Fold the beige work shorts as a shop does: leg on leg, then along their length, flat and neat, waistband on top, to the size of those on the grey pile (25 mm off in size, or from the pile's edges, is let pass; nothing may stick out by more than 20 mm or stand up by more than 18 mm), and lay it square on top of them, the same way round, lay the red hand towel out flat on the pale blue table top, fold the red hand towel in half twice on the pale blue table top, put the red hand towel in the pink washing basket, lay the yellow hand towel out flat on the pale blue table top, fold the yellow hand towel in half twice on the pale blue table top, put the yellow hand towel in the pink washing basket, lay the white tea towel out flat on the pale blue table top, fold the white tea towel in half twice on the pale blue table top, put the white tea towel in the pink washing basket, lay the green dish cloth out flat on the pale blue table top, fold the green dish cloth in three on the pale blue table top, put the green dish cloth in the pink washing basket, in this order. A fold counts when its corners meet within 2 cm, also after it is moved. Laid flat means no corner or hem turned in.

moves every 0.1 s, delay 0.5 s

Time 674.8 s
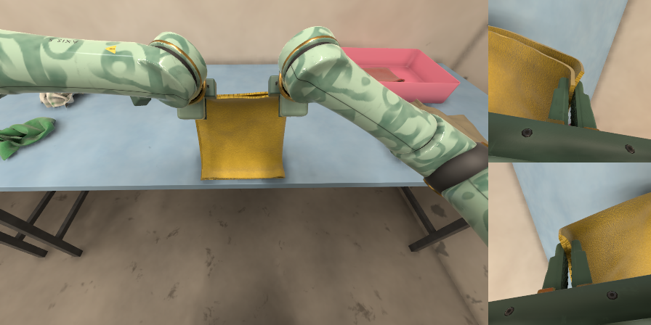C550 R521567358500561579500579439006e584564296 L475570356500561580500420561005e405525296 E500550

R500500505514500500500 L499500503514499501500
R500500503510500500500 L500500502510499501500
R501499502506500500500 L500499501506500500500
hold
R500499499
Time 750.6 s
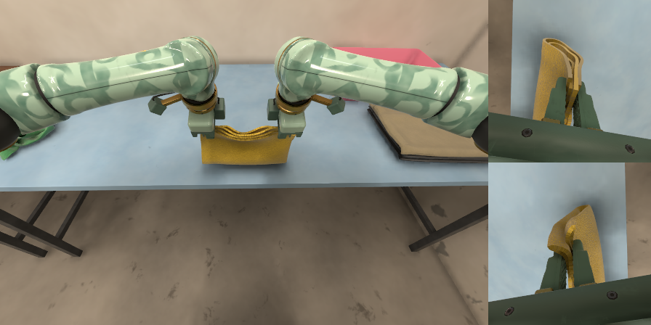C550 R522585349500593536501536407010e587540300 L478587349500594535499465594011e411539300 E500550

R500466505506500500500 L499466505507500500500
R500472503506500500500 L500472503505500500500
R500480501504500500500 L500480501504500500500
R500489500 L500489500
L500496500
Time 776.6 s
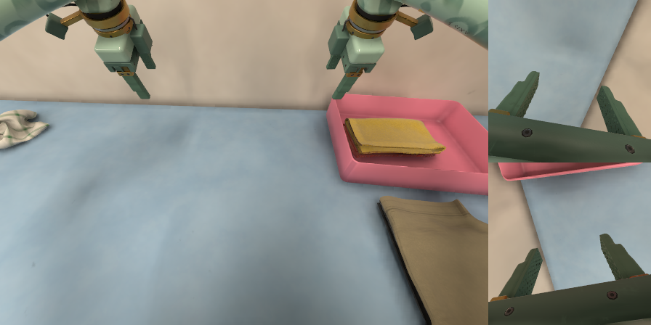C550 R549559359499594535500535406075e600530293 L445560359500594534500466594075e395529291 E500550

B505573505
B505573505
B504573505
B504572505
B504570505
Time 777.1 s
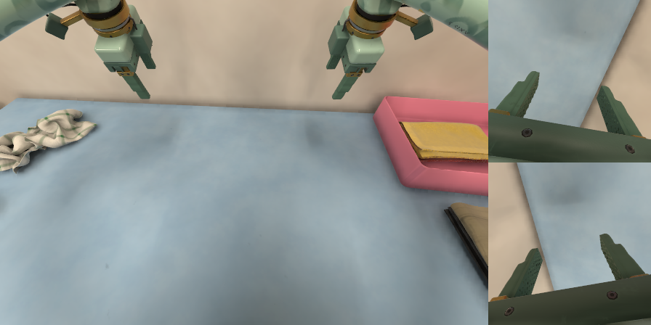C550 R549559359499594535500535406075e600530293 L445561359500594534500466594075e395529291 E500550

B505569505
B505567505
B504566505
B504564505
B504562505
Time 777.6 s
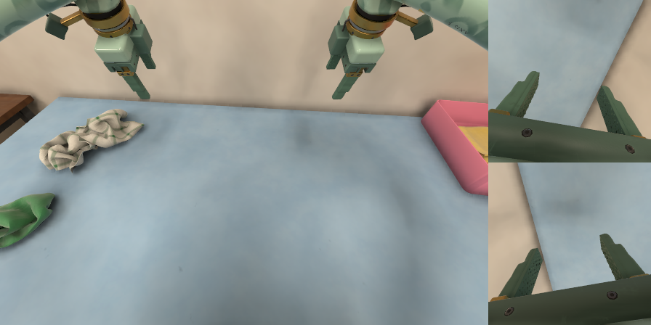C550 R549559359499594535500535406075e600530293 L445560359500594534500466594075e395529292 E500550

B504559504
B503557504
B503554504
B503551504
B504547503
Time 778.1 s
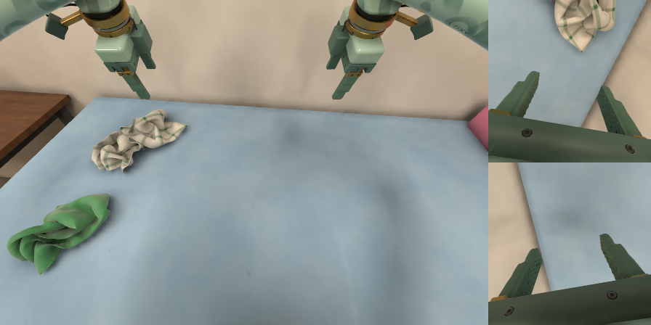C550 R549559359499594535500535406075e600530293 L445560359500594534500466594075e395529292 E500550

B503545503
B503542503
B502538503
B502534503
B502531502
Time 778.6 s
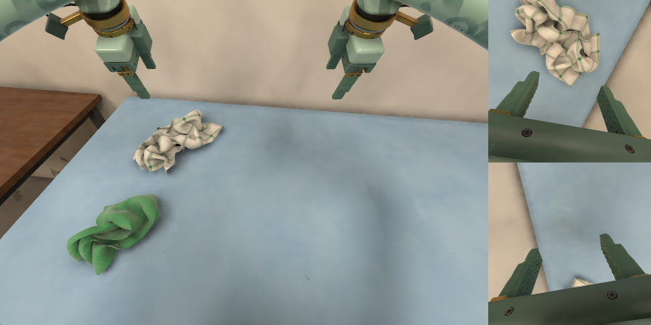C550 R549559359500594535500535406075e600530293 L445560359500594534500466594075e395529292 E500550

B502527502
B502523502
B501519502
B501515501
B501511500
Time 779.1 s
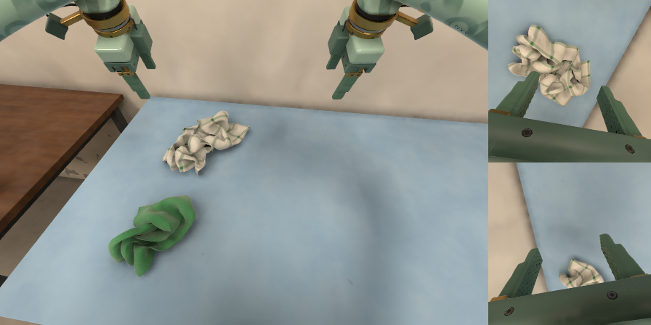C550 R549559359500594535500535406075e602530293 L445560359500594534500466594075e397529291 E500550

L501499499 B501507500
hold
hold
hold
L500501498499497499500
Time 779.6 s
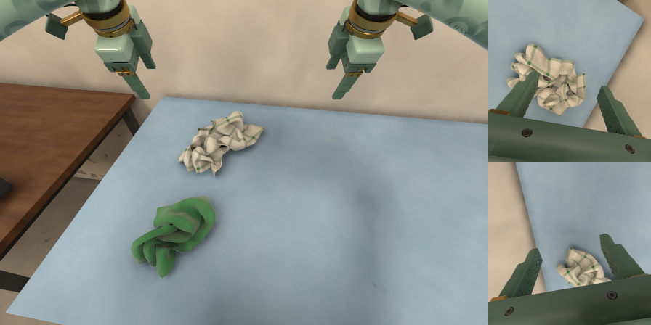C550 R549559359500594535500535406075e600530293 L445560359500594534500466594075e395529292 E500550

L500504496499492498497
L501506494498488497500
L502508493497485496500
L502511493496483495500
L501512494496483495496
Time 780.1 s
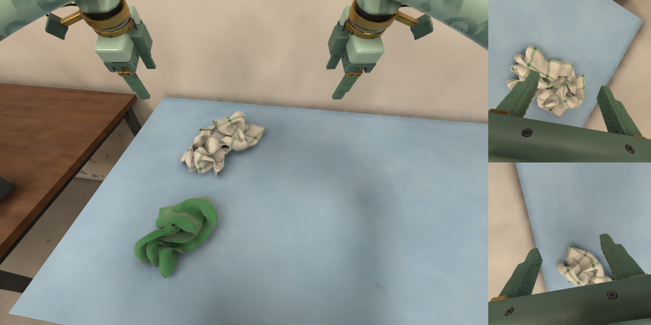C550 R549559359499594535500535406075e600530293 L445560359500594534499466594075e395529291 E500550

L501513495496484496500
L502513495497484496500
L503515495497483496500
L502515495496483495496
L502516496496483495500
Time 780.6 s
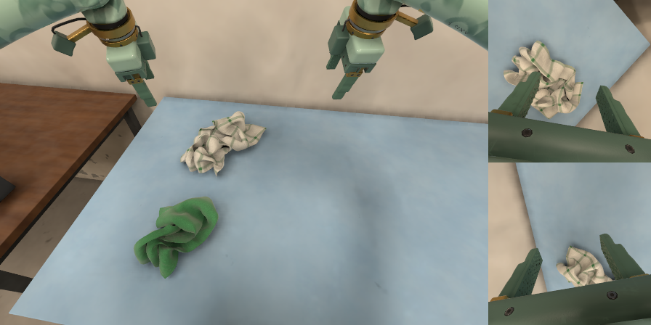C550 R549559359499594535500535406075e600530293 L446565356499596528473472592068e395529291 E500550

L503517497497483496500
L503518497497484496500
L503518497497484495496
L503518498496483495500
L503518498496483496497
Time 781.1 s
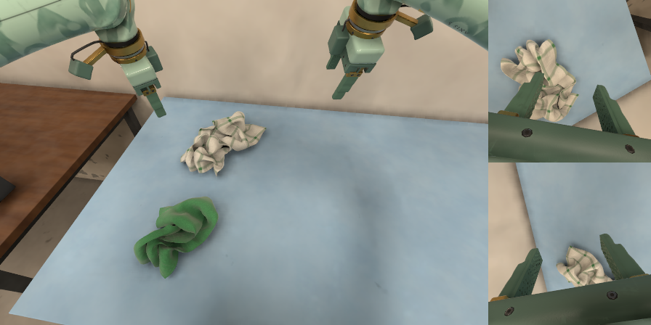C550 R549559359499594535500535406075e600530293 L447574353499598521441483579064e395530292 E500550

L503519499496483497500
L503520499497483498497
L503523500496483499500
L504524501496483499497
L504526501496483499500
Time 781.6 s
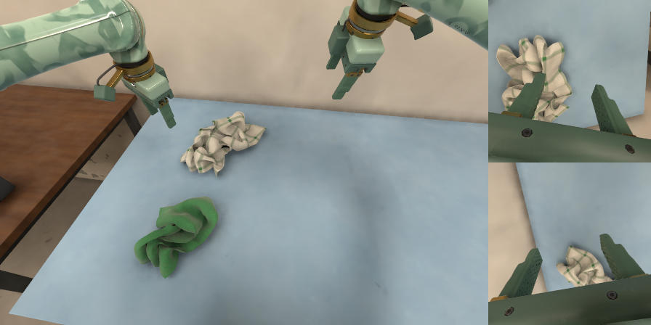C550 R549559359499594535500535406075e600530293 L449584352501599514419493558057e397533293 E500550

L503526502496484499500
L502521502497487500500
L502515502498490500500
L502508501
hold
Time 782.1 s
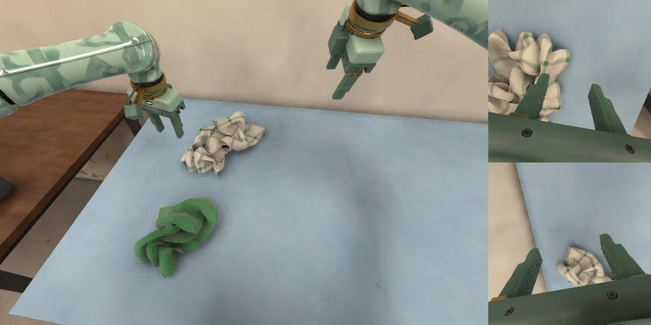C550 R549559359499594535500535406075e600530293 L450597353501600507405498530051e401538295 E500550

L500499499
hold
hold
hold
hold
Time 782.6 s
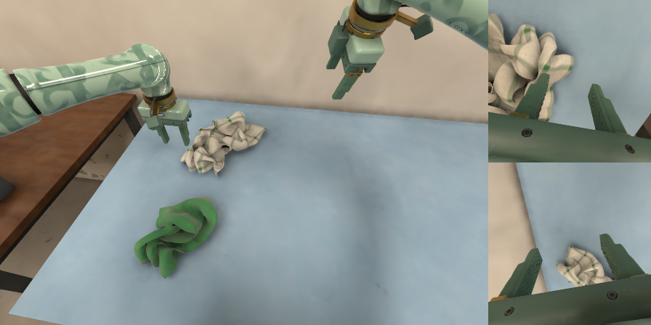C550 R549559359499594535500535406075e600530293 L451604354500600503401499516051e404541297 E500550

L499499499
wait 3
L500505500499499500495
L499511501499499500488
L499519501498500500500
L500523500497500500500
L501526500
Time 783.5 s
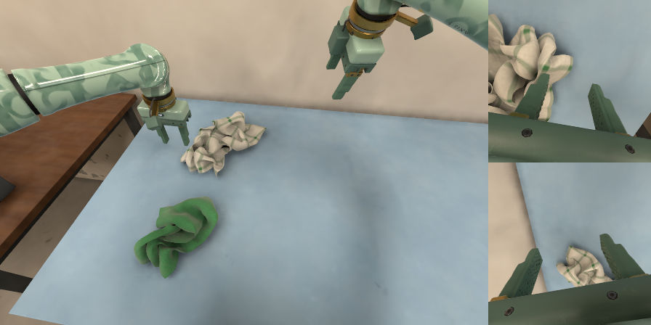C550 R549559359499594535500535406075e600530293 L451604354500600504401500516051e404541297 E500550

L501525500
L502521499
L502514499500500500497
L502507499
hold
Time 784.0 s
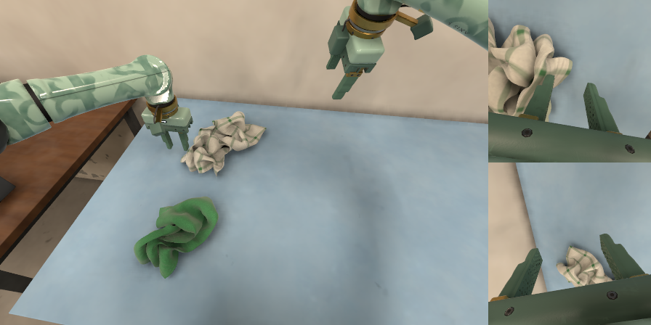C550 R549559359499594535500535406075e600530293 L451613354500600500401500515039e407546298 E500550

hold
hold
hold
hold
L500502499
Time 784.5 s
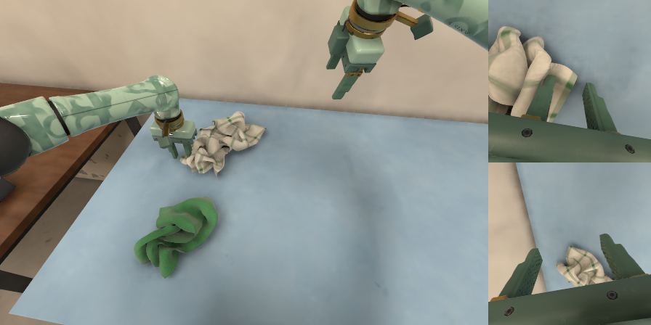C550 R549559359499594535500535406075e600530293 L452621354500600499401500515036e408550298 E500550

L500503499500500500496
L501502500
L502500500500500500490
L503500499
L503500499501500500495
L504500499
L503499499500500500495
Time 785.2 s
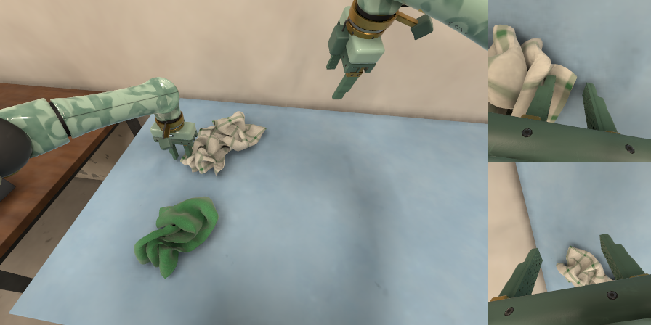C550 R549559359499594535500535406075e600530293 L452622354500600499401500515032e408551298 E500550

L503499499
L503499499500500500494
L503500499
L503500499500500500497
L503499499
